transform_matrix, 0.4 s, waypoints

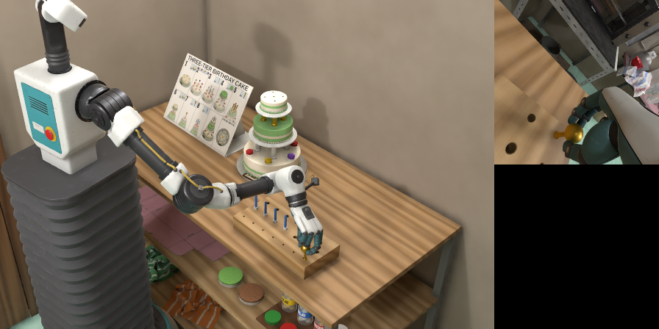R 286 -691 105, -20 4 -98, -18 -98 0, 23, tips 15 26 124, 23 64 125, 6 65 125, -10 40 63, -21 39 57. Base. Camera -1005 -1460 1443, 65 50 -57, 61 -79 0
matrix: 0.963 -0.180 -0.203 0.286 -0.176 -0.984 0.039 -0.691 -0.206 -0.002 -0.978 0.105; gripper: 0.023; thumb: 0.015 0.026 0.124; index: 0.023 0.064 0.125; middle: 0.006 0.065 0.125; ring: -0.010 0.040 0.063; little: -0.021 0.039 0.057
base: 0.000 0.000 0.000

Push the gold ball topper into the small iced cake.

matrix: 0.968 -0.150 -0.204 0.294 -0.146 -0.989 0.032 -0.687 -0.206 -0.001 -0.979 0.174; gripper: 0.009; thumb: 0.016 0.033 0.122; index: 0.023 0.060 0.124; middle: 0.006 0.060 0.124; ring: -0.010 0.040 0.059; little: -0.020 0.039 0.054
